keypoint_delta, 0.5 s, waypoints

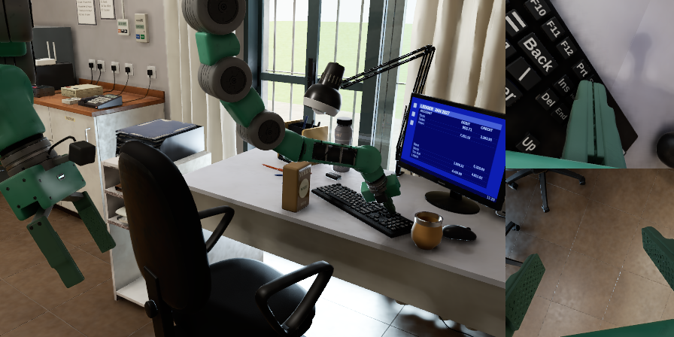R -218 320 557, 46 88 -13, -6 -12 -99, 104. L 462 619 1384, 50 82 26, 84 -40 -37, 0. Camera 1332, 0 32 95, 100 -1 0

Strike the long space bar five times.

R500500500 L483468519475513508466509515
